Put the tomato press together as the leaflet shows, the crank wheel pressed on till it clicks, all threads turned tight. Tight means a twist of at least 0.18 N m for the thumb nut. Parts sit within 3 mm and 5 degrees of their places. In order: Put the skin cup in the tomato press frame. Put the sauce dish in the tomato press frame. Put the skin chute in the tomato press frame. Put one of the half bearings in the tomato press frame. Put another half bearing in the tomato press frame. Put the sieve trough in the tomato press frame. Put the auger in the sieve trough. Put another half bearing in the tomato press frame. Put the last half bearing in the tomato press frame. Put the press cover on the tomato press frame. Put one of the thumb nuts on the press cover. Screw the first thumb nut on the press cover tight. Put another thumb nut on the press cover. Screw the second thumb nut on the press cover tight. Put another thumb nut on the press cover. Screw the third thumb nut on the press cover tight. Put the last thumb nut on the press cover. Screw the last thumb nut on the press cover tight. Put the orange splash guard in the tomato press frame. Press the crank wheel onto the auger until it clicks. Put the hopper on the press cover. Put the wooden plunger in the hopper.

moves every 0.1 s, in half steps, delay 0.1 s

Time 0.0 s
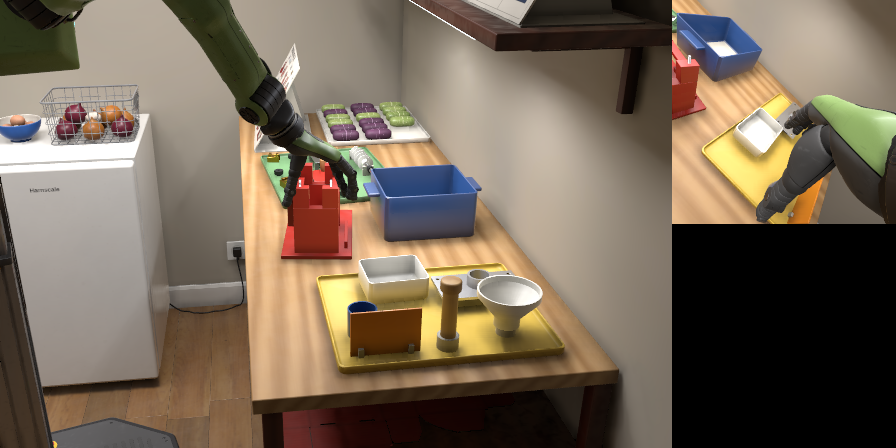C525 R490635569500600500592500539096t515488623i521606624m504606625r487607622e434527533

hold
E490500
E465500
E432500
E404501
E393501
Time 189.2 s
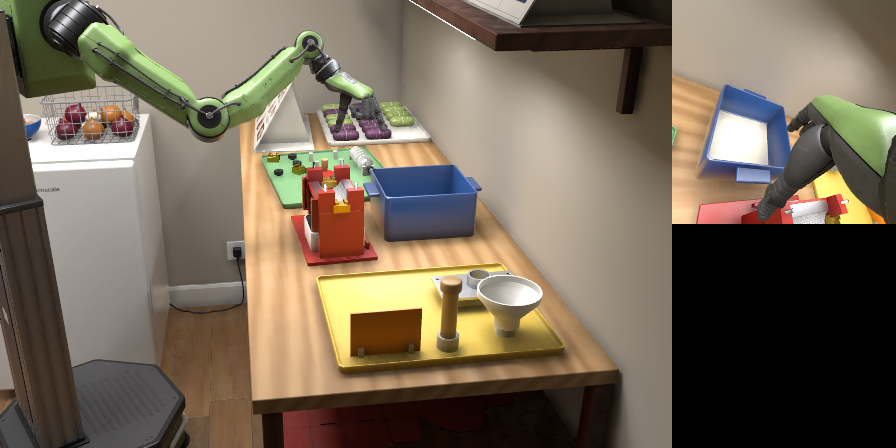C525 R514636690509599494596490476069t515489623i515603624m506544574r490540566e429625665

R498500502 B500500575
B500500577
B500500577
R500498500500500500500 B500500574
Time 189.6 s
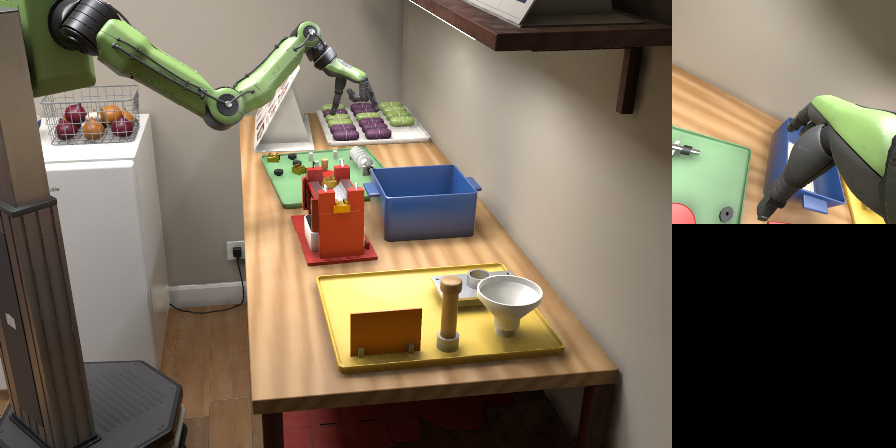C525 R510636734510599496599490498069t515489623i515603624m506544574r490540566e432625690

B500500569
B500500561
B500500551
B500500540
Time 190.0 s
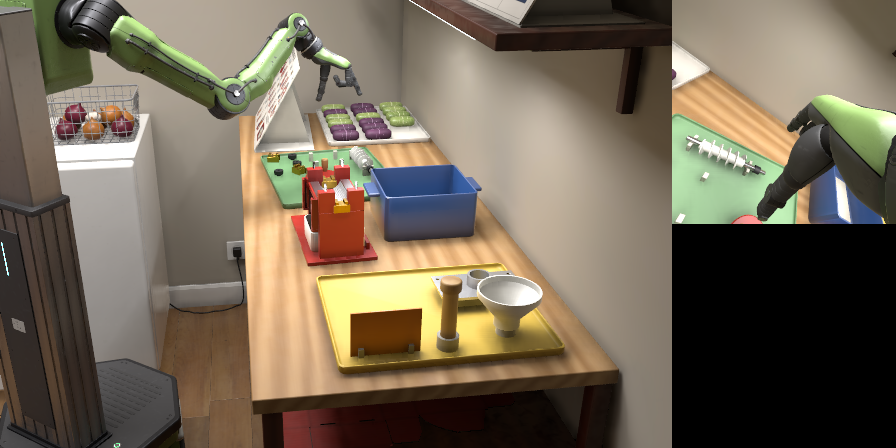C525 R499636768511599498598490516069t515489623i515603624m506544574r490540566e431624711

R501500498 B500500526
B500500512
R501500496
R501500496500500500500
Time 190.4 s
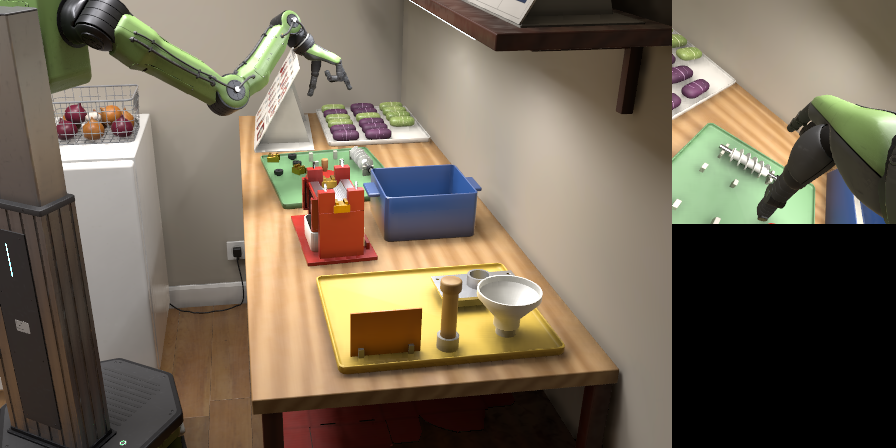C525 R495636776511599498597490521069t515489623i515603624m506544574r490540566e430625716

hold
R499500502
hold
hold
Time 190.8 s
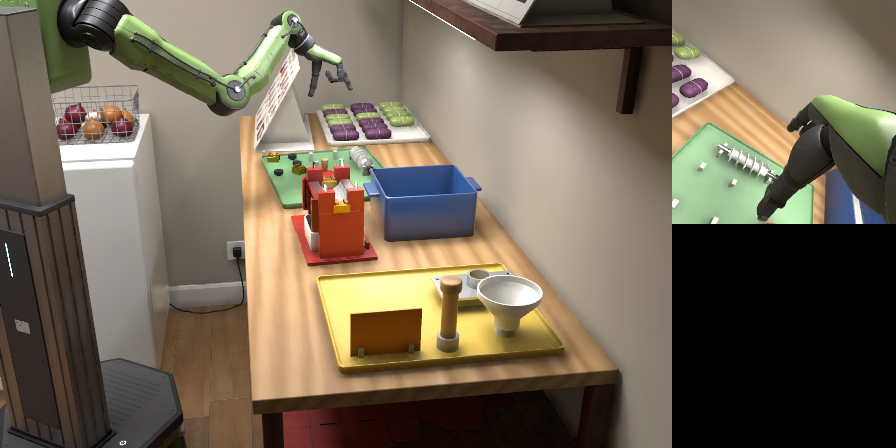C525 R496636776511599498597490521069t515489623i515603624m506544574r490540566e430624716

hold
R500502500
R500512500e500512500
R500528500e500528500
R500544500e500542500
R500552500e499548497
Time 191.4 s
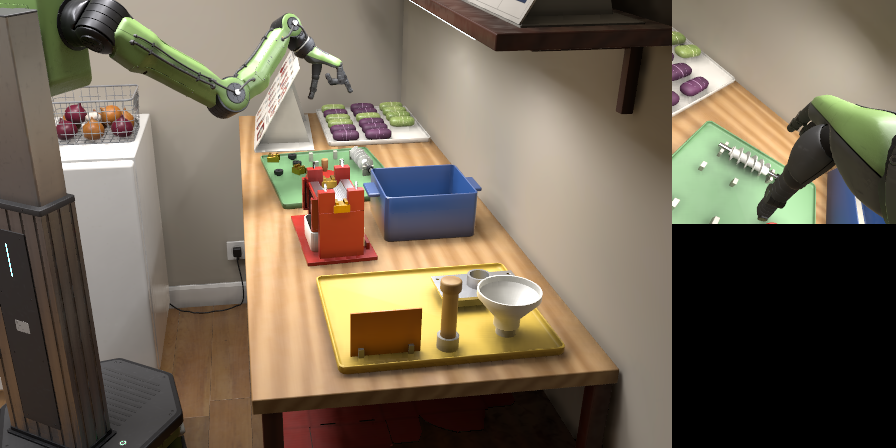C525 R496640776511599498597490521069t515489623i515603624m506544574r490540566e430630716

R500552500e499548497
R498546499e498546499
R497542501e500544500
R499542502e500542500
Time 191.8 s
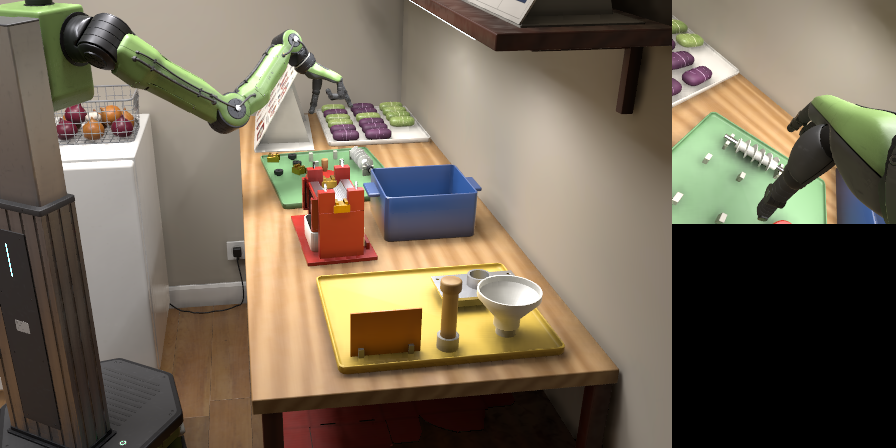C525 R496652776511599498597490521069t515489623i515603624m506544574r490540566e430640715

R500540500e500540500
R500536500e502538501
R500526500e503536503
R500512500
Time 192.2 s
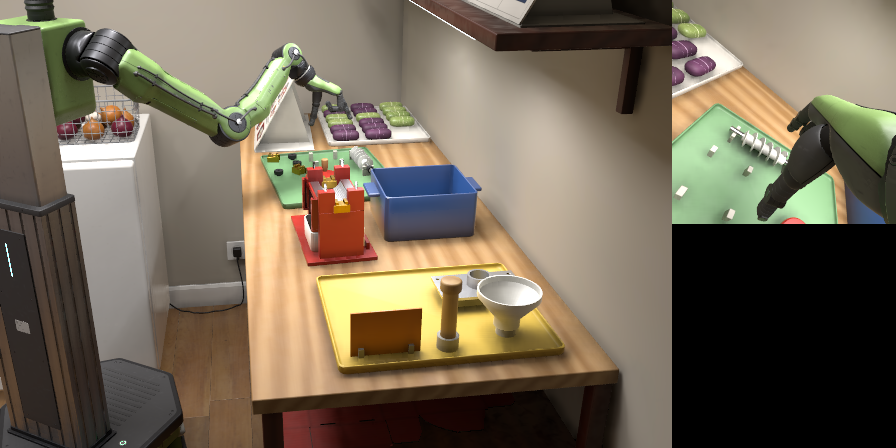C525 R496659776511599498597490521069t515489623i515603624m506544574r490540566e430648716

hold
hold
hold
hold
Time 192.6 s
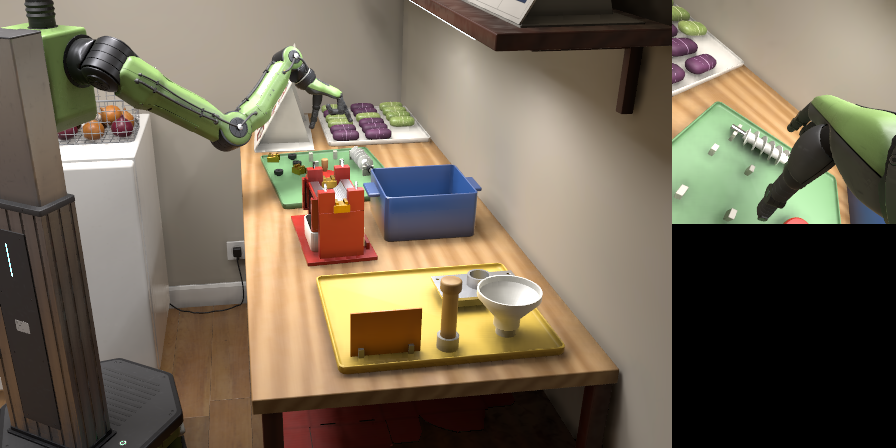C525 R496660776511599498597490521069t515489623i515603624m506544574r490540566e430648716

hold
Ri502501500m500500504
Rt500499500i504501500m499503522
Ri507502500m499524542
Rt500498500i507501500m500549544
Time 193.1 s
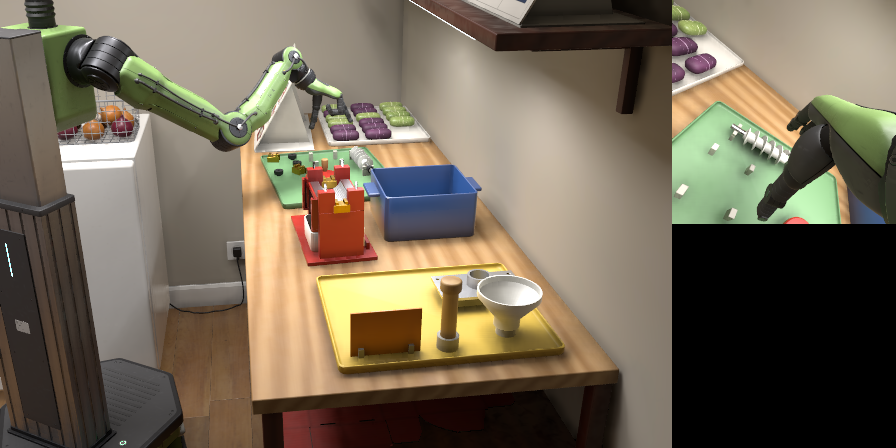C525 R496660776511599498597490521070t515489623i518605624m505544588r490540566e430648716

Rm501558529
Rm501537509
Rm501520501
hold
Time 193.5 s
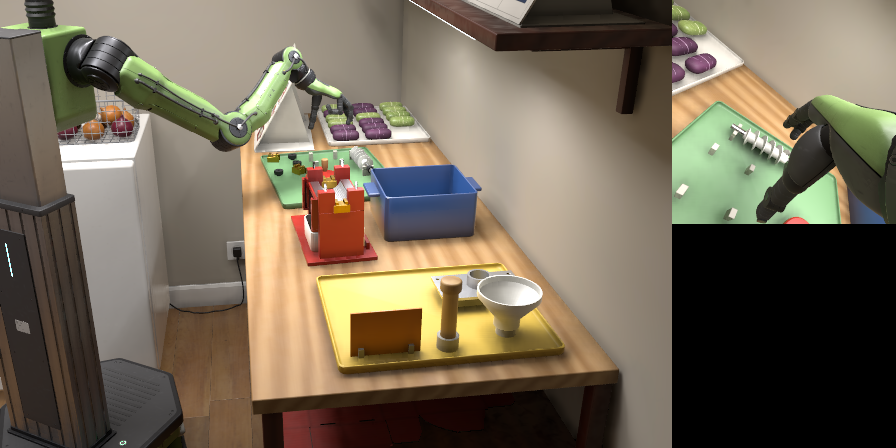C525 R496660776511599498597490521096t515488623i524605624m506602625r490540566e430648716

R504502501t500504501i500493501m500495500
R529514508t500512501i500485501m500489499
R557528513t500516501i500486500
R577542515502498501500t500513500i500489500m500488500
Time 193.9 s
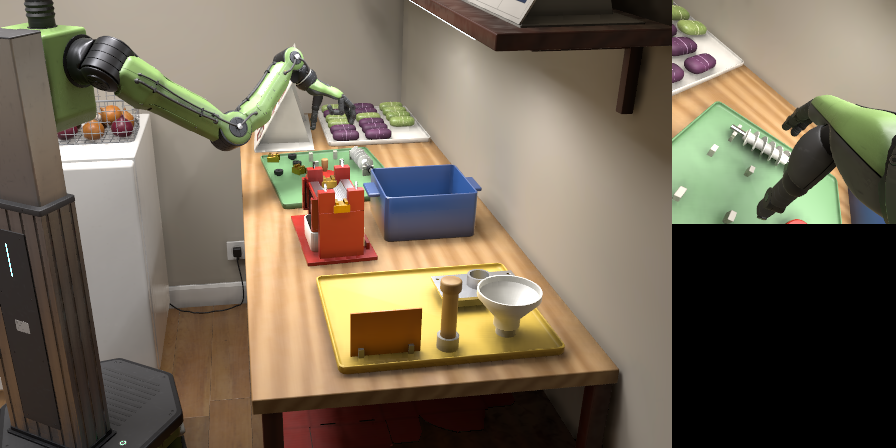C525 R500662776511599498597490521085t515495624i524594626m506596625r490540566e431646718

R584552513502498501500t500512500i500488500m500487500
R573554508504498501500t500507500i500494500m500488500
R556548502t500507500i500495500m500495500
R532528498t500505500i500497500m500496500
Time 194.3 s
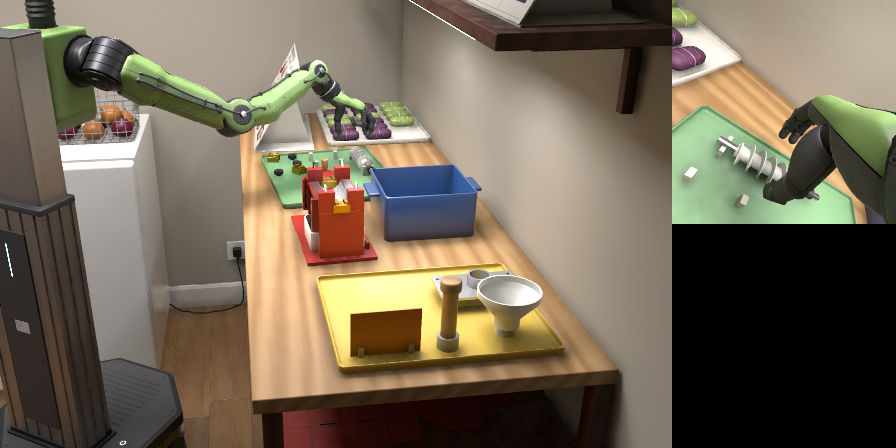C525 R517674779509600500597492522058t515510624i524583625m506582625r490540566e434638724

Rt500504500
R501500498501500498500t500503500
Ri500499500
R500502500500500500500t500503500i500498500m500498500
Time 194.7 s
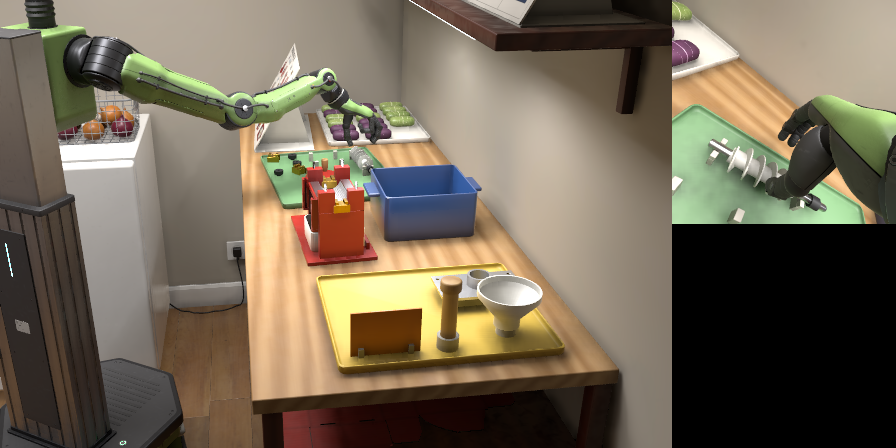C525 R518675778509600501597491522051t515514624i523580625m506580625r490540566e434638724

R502516494t500502500m500499500
R501534490500502500500t500500501i500499500
R499548489t500499500i500501500m500501500
R500552494i500501500
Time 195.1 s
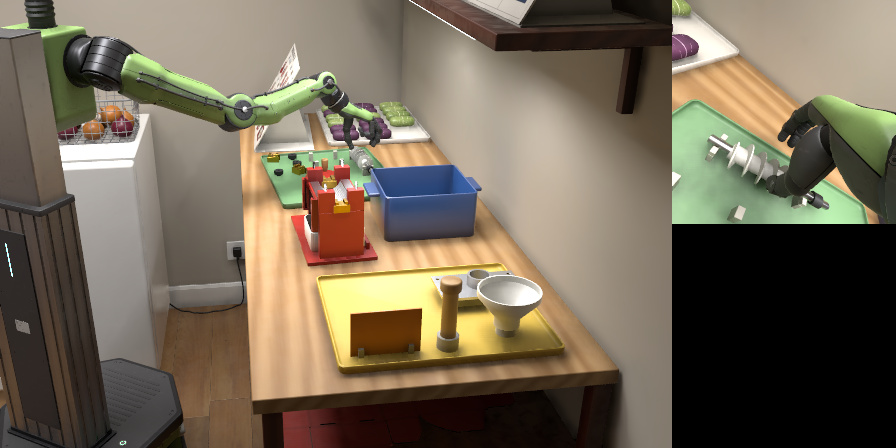C525 R518680777509600501597491522049t515515625i523579625m506579625r490540566e433639723

R499544497
R498532499500500500500
R498516499
R500504500500500500500
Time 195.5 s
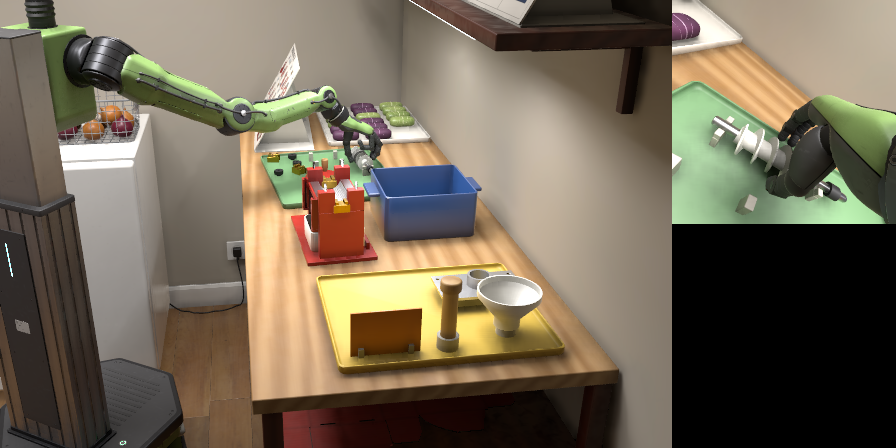C525 R518688777509600501597491522050t515514624i524579625m506580625r490540566e433641723

hold
hold
Rt500504500i500496500m500496500
Rt500505500i500495500m500495500
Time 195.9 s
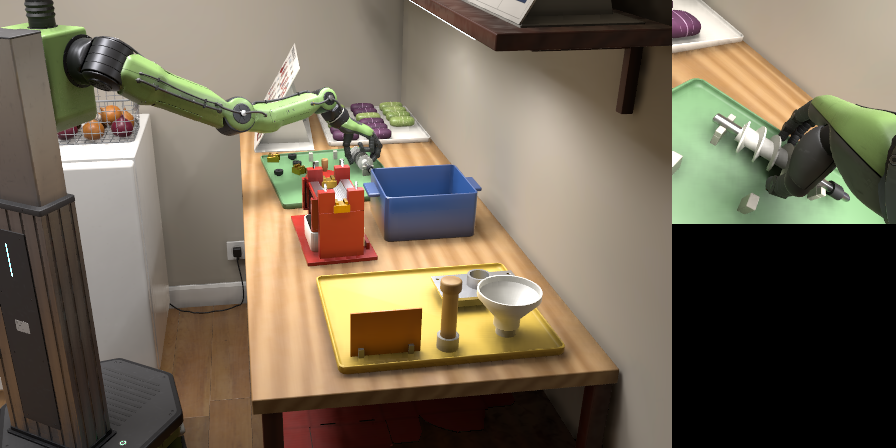C525 R518688777509600501597491522049t515515624i523579625m506579625r490540566e433640724

Rt500505500i500495500
Rt500504500i500495500m500495500
Rt500504500i500495500m500495500
Rt500499500i500499500m501500500
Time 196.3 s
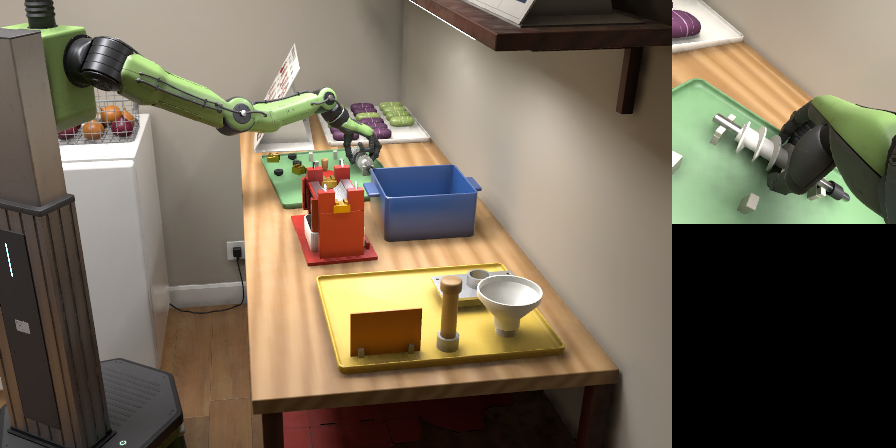C525 R518688777509600501597491522040t515518625i524573626m506573625r490540566e433640724

Rt501509498i500497499m500498499r500500499
Rt501518496i499493498m500494498r500500497
R500498500t502524494i499490498m499490497
R500486500i499489498r500500497
R499474502i499488498m499489497r500500497
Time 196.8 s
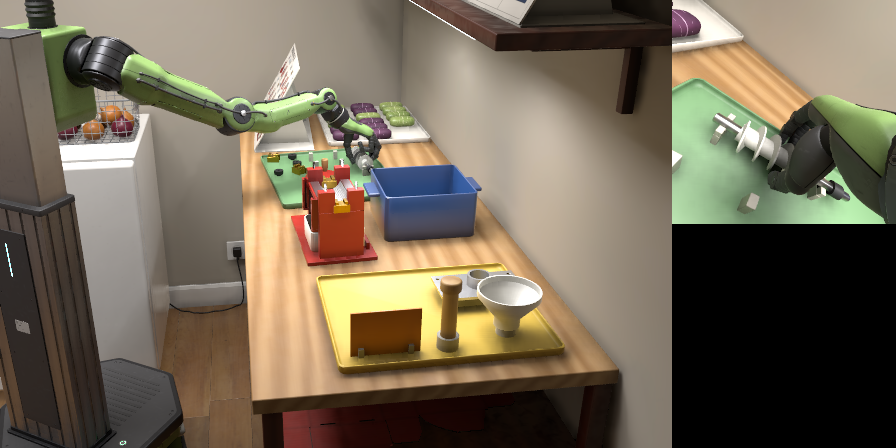C525 R518687776509600501597491522037t515521624i524573625m506573625r490540563e433640723

R499466502
R498464499498502499500m500489497r500500497
R500454500r500501497
R500444500
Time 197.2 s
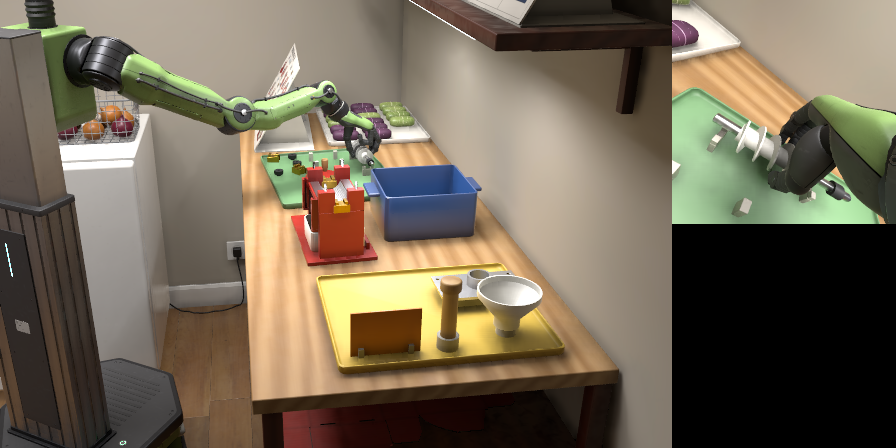C525 R518681776509600500597491521037t515521624i524573625m506573625r490540560e434639723

R499426504
R496412505t502522495r500501498
R491402508501502503500
R488400511503504505500
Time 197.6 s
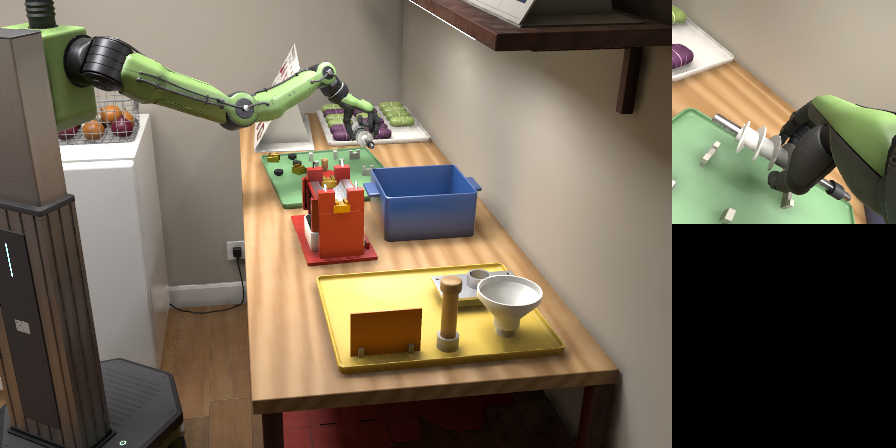C525 R518663778509600500598492520037t515521624i524573625m506573625r490542557e436634724

R484398510504502506500r499501499
R483398507504502506500
R480398504504502506500
R477400501504502508500
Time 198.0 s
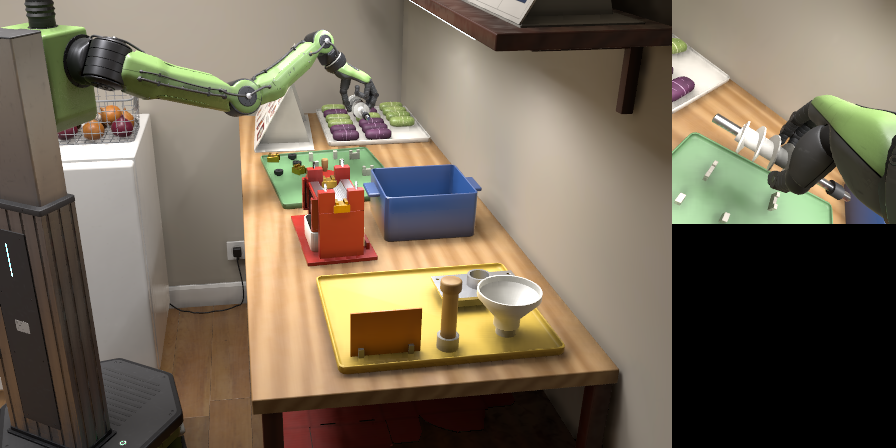C525 R514642779505600503598495518037t515521624i524573625m506573625r489543556e438626728

R472402495504500508500
R471402492504500508500
R468404487504500506500
R467406485504500506500
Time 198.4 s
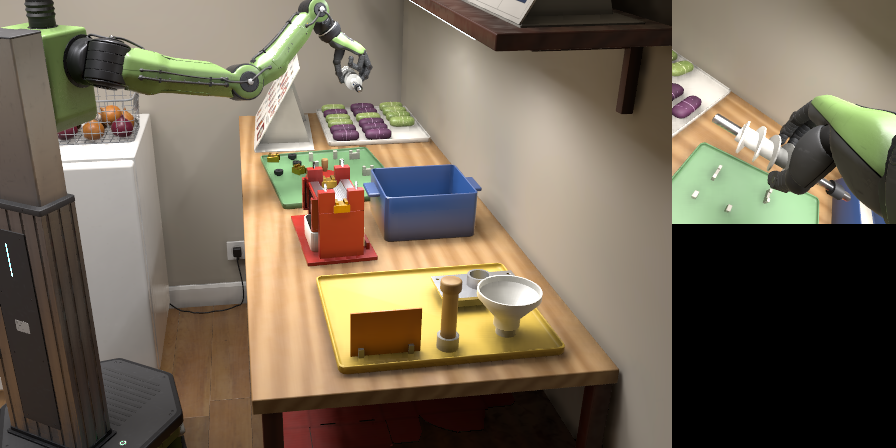C525 R509624779500600506598499518037t515521624i524573625m506573625r489543556e439616731

R467416485504500508500
R471430486504500508500
R482458490
hold
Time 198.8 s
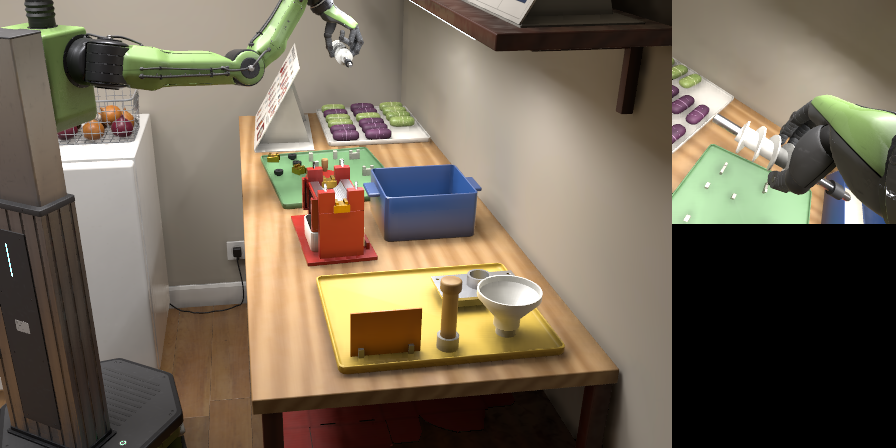C525 R502607776496599509598503518037t515521624i524573625m506573625r489543556e440609732

hold
hold
hold
hold
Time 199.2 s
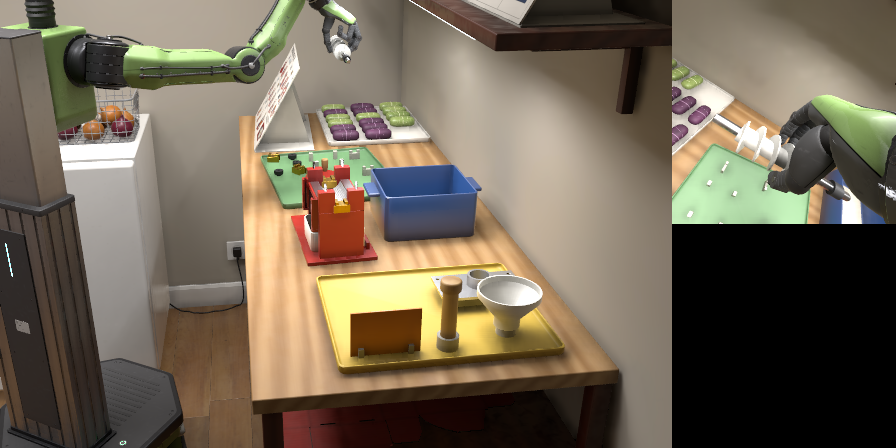C525 R502607775495599509598503518037t515521624i524573625m506573625r489543556e440609732

B500500502
B500500510
B500500521
R497498503 B500500533
R496498505 B500500543
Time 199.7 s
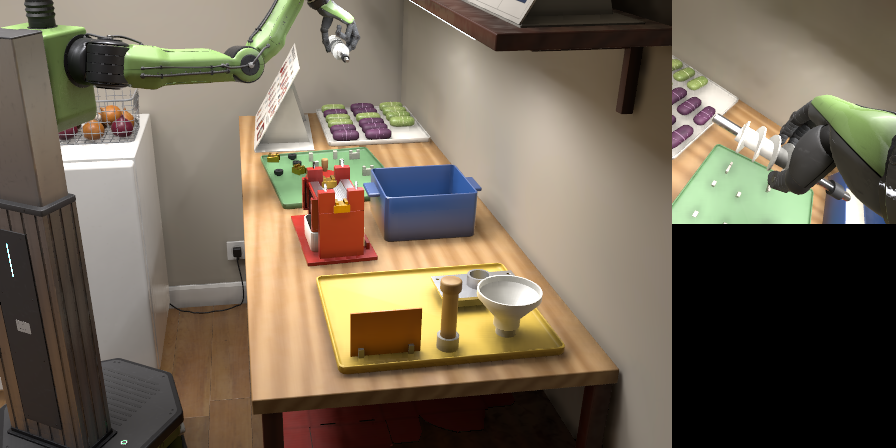C525 R499607782495599509598503522037t515521624i524573625m506573625r489543556e437609738

R496498505 B500500552
B500500560
R497500501 B500500567
B500500573
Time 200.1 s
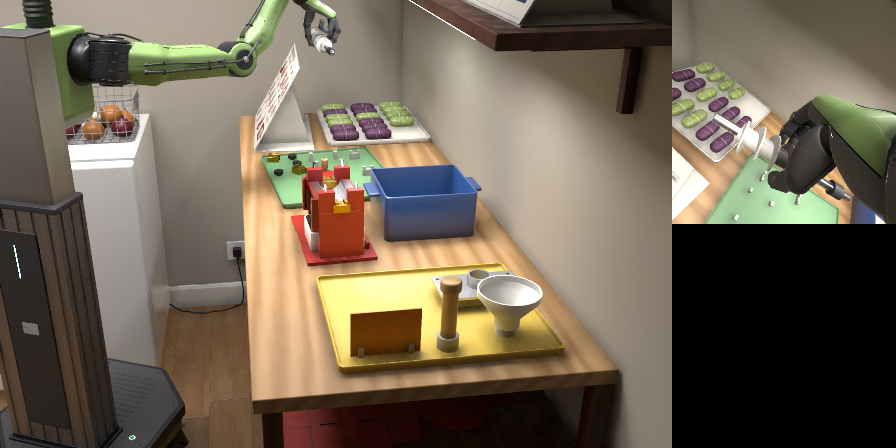C525 R483607810493599508593503537037t515521624i524573625m506573625r489543556e428609758

R496498502 B500500578
B500500581
B500500582
R498498499500500500500 B500500582
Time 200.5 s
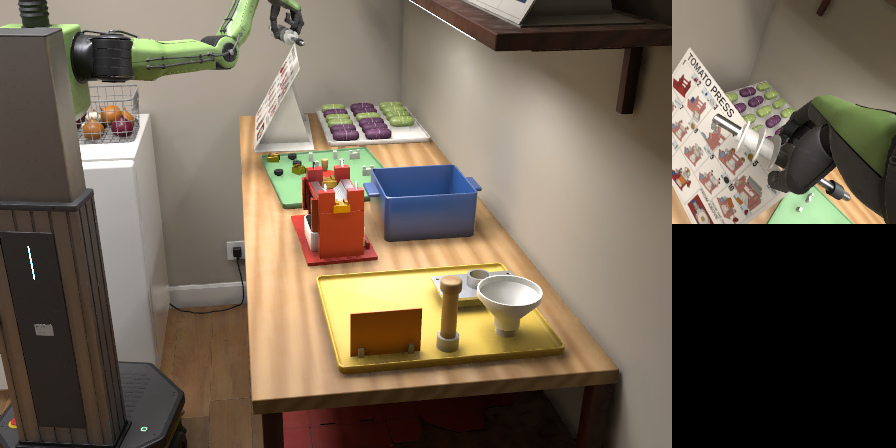C525 R452607844492599507582503557037t515521624i524573625m506573625r489543556e410609781

B500500581
B500500577
B500500573
B500500567
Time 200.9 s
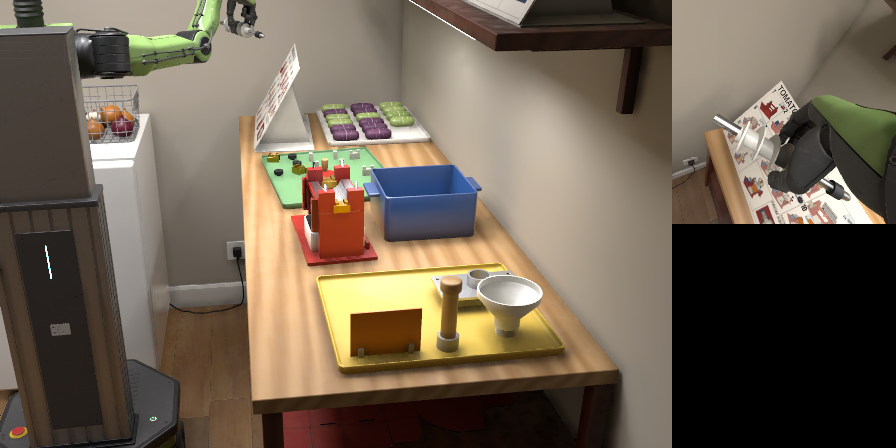C525 R414607871490599504566503575037t515521624i524573625m506573625r489543556e388609800

B500500560
R502498499 B500500551
R504498498 B500500541
B500500531
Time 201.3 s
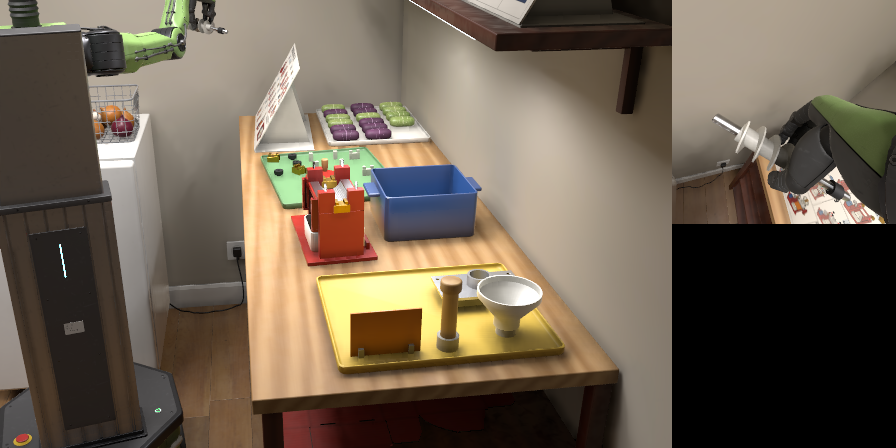C525 R383607884490599503553503585037t515521624i524573625m506573625r489543556e371609809

B500500521
hold
R504498499 B497500500
B491500492
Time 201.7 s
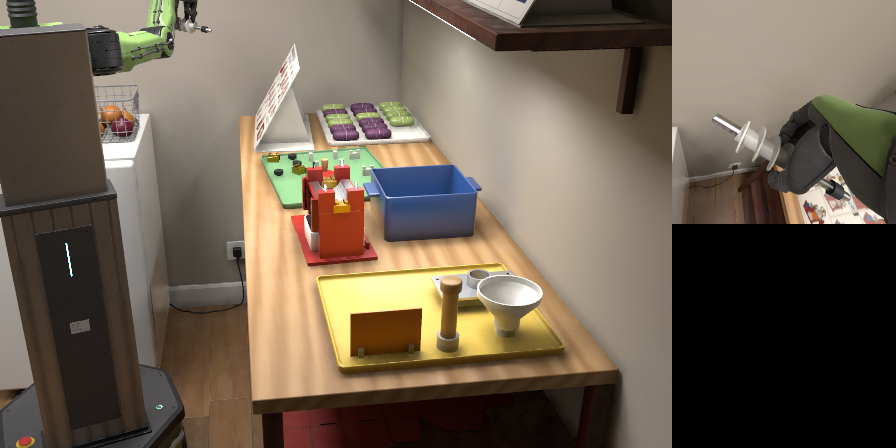C525 R373607887490599502549503587037t515521624i524573625m506573625r489543556e367609811

R503496497 B483500486
B475500480
B468501474
R502496495 B461501468
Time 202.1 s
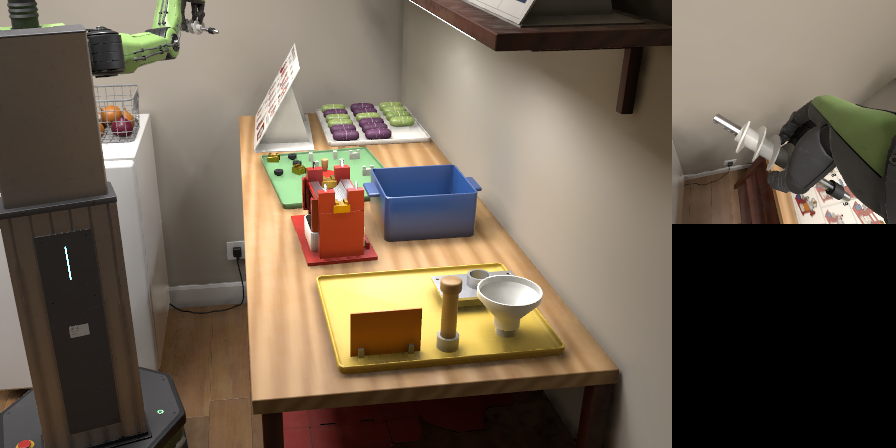C525 R384607878490599502552503585037t515521624i524573625m506573625r489543556e377609799

B455502464
B448502461
R502496495502500499500 B443502456
B438503453
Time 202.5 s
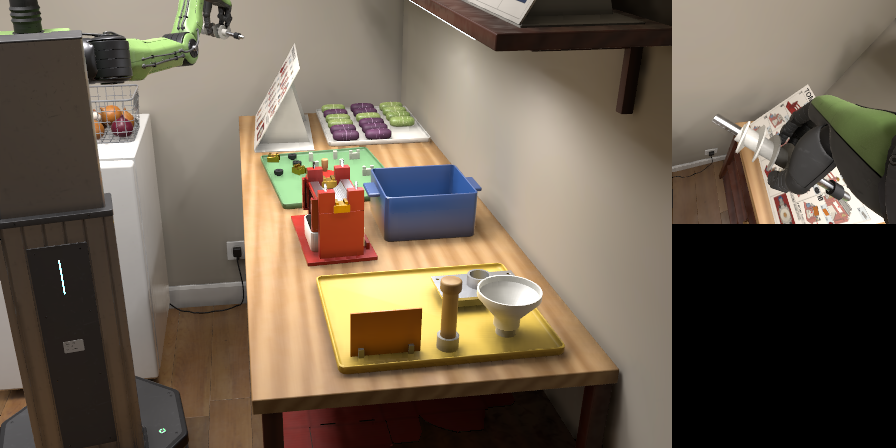C525 R412607851490599503561503579037t515521624i524573625m506573625r489543556e396609772

B434503448
B431503447
B429504445
B427504442
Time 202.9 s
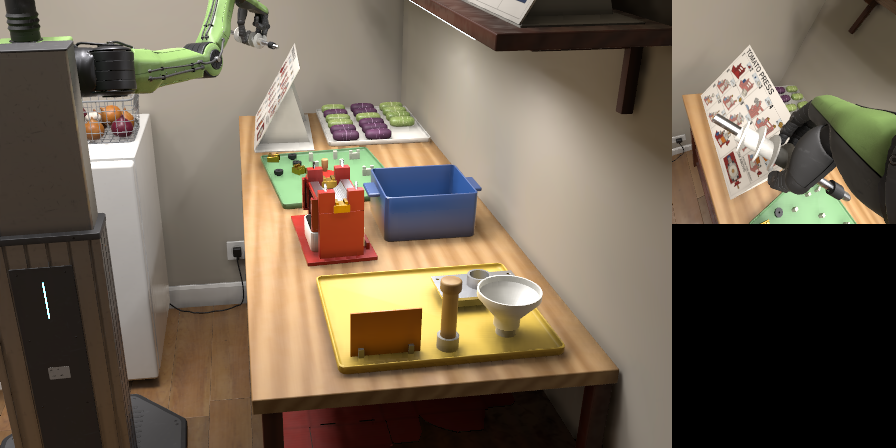C525 R445607808492600505573503569037t515521624i524573625m506573625r489543556e418609732

B427504443
B426504445
B427504444
B429504446
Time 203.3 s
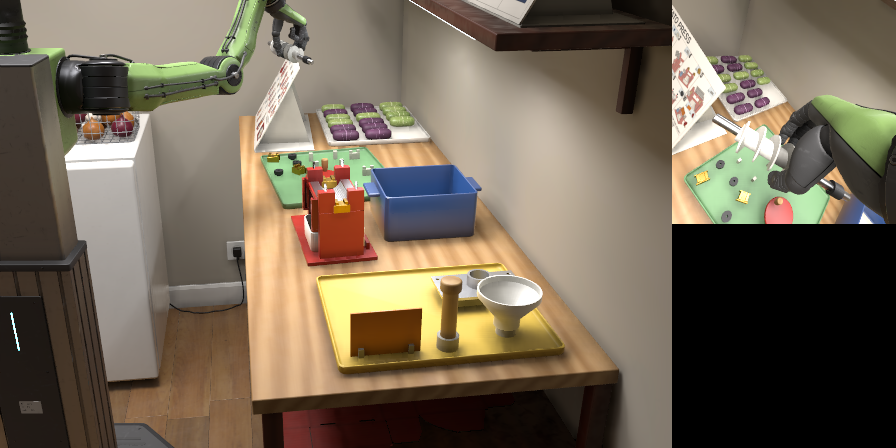C525 R473607755492599507583503555037t515521624i524573625m506573625r489543556e433609685

B431504447
B434504450
B438503453
B444503458
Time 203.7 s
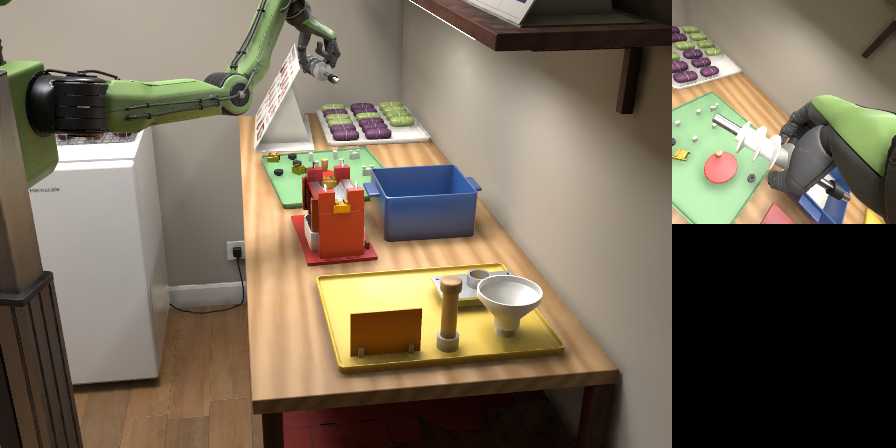C525 R490607703494599508591503541037t515521624i524573625m506573625r489543556e440609642

B449503461
B455502465
B461502472
R498500504 B468501477
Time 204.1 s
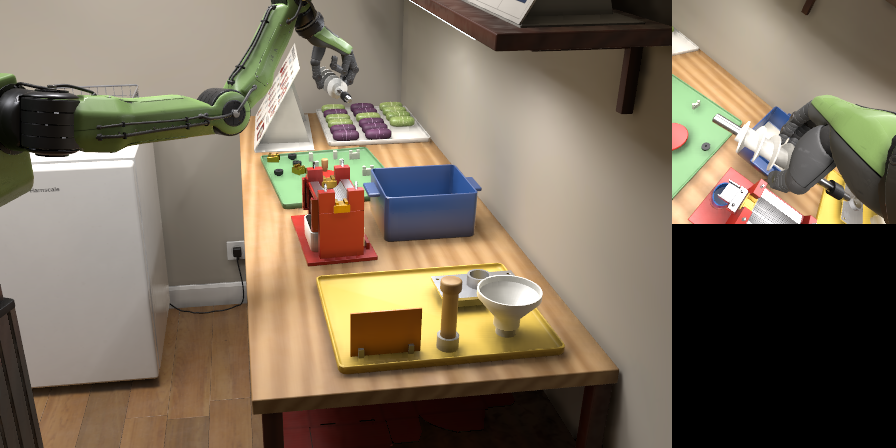C525 R498607664495599509595502531037t515521624i524573625m506573625r489543556e441609611

B476501482
R498502505 B484501489
B491501494
hold
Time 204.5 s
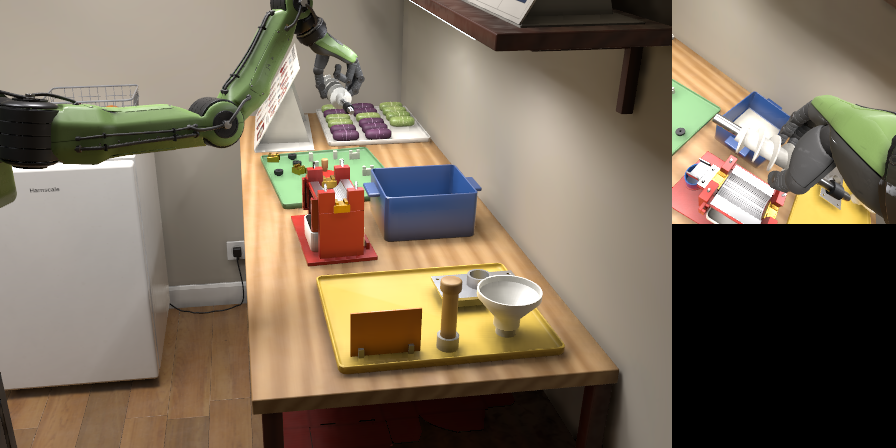C525 R499607648495599509596502526037t515521624i524573625m506573625r489543556e440609599

hold
hold
R498498499
hold
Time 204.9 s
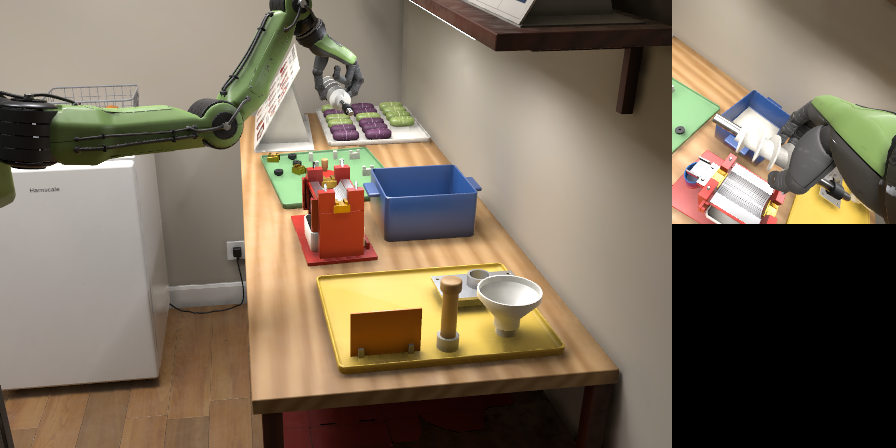C525 R499607648495600509596502527037t515521624i524573625m506573625r489543556e440609599

hold
hold
hold
B500500500
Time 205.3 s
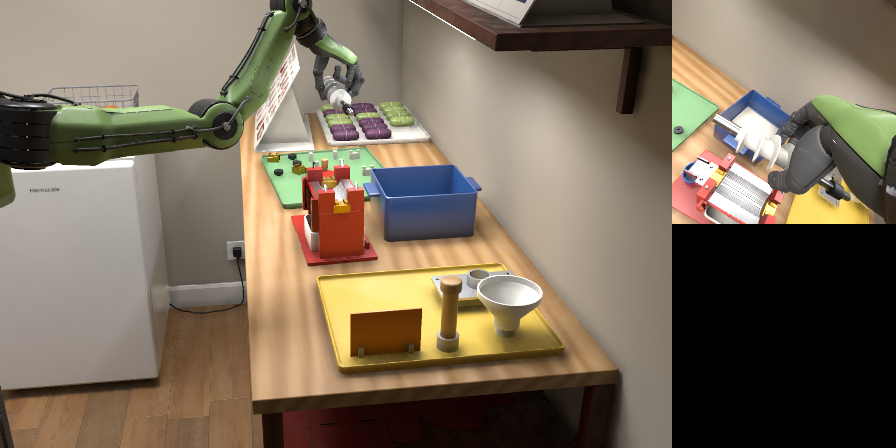C525 R499607648495599509596502526037t515521624i524573625m506573625r489543556e440609599

R498508499e500510500
R498524499e500526500
R500542500e500542500
R500552500e501550498
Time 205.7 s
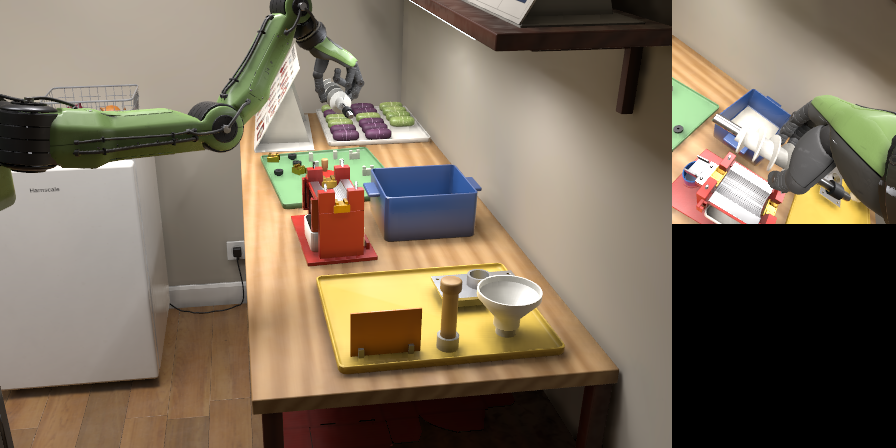C525 R499612648495599509596502526037t515521624i524573625m506573625r489543556e440614599

R501554498e501552498
R499548497e501548498
R499536497e500540500
R498520499
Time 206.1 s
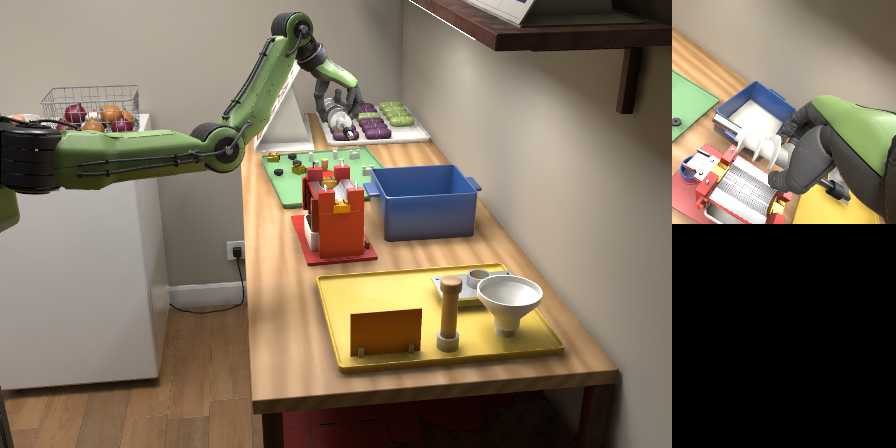C525 R499622648495600508597503526037t515521624i524573625m506573625r489543556e440624599

hold
hold
hold
hold
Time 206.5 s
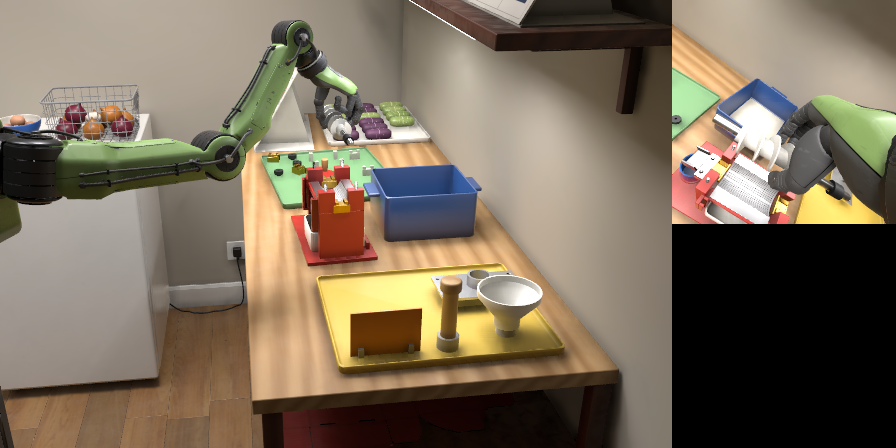C525 R499623648495600509597502526037t515521624i524573625m506573625r489543556e440625599

R498504499
R498526495496502498500t503522495i499488497
R495552491492504499500
R494570489490506498500
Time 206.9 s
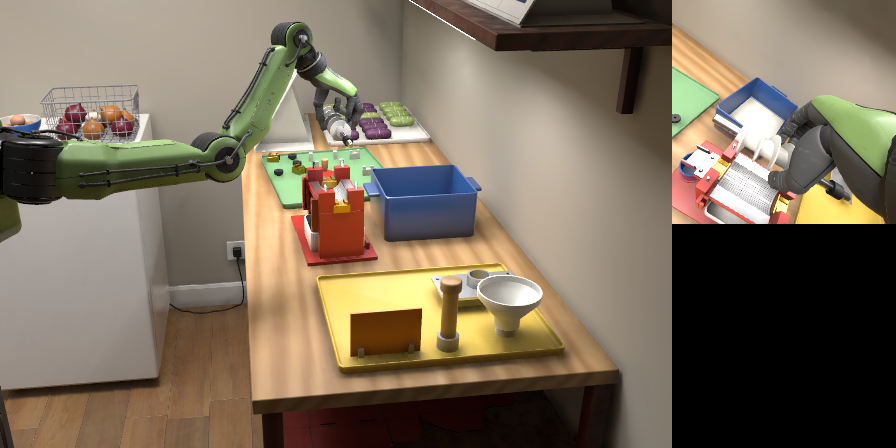C525 R498629647496600506597502525037t516521624i524572625m506573625r489543556e440630598

R493578486490506498500
R495572491492506499500
R497560497494504499500
R498532499
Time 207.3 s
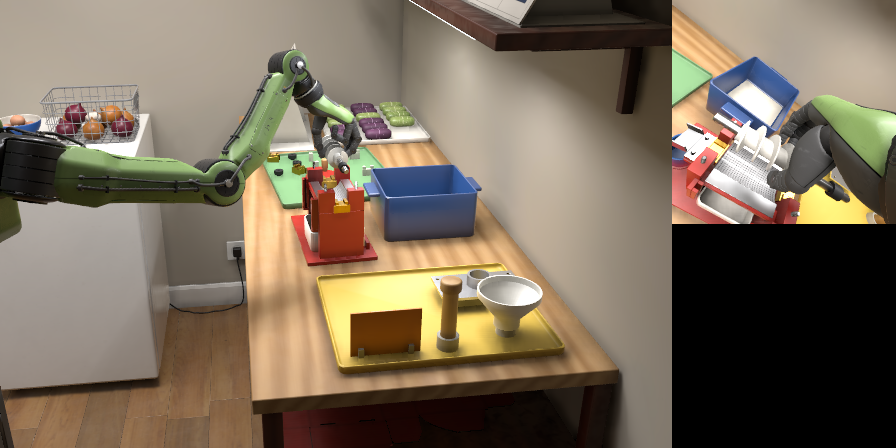C525 R498644645497600500598503521037t516521624i524572625m506573625r489543556e439640594

hold
R498498499
hold
R498500499
R500508500500502500500
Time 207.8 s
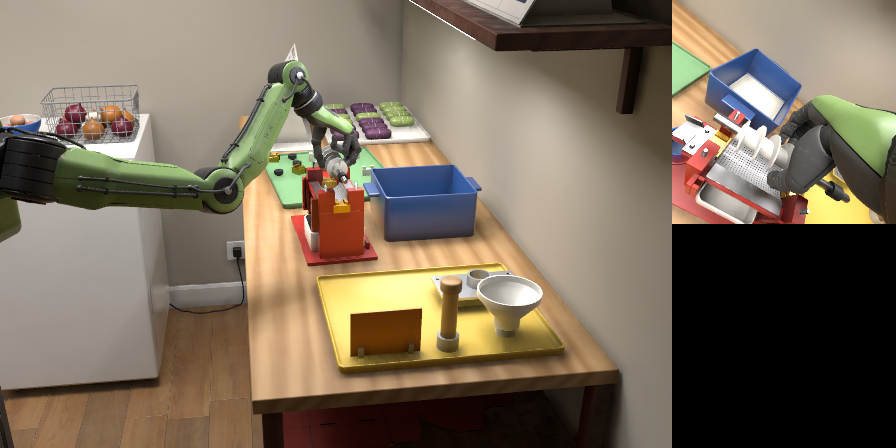C525 R498645644497600499598503520037t516521624i524572625m506573625r489543556e439641594

R500518500
R500522500
R500520500501502498500
R500518500501502498500
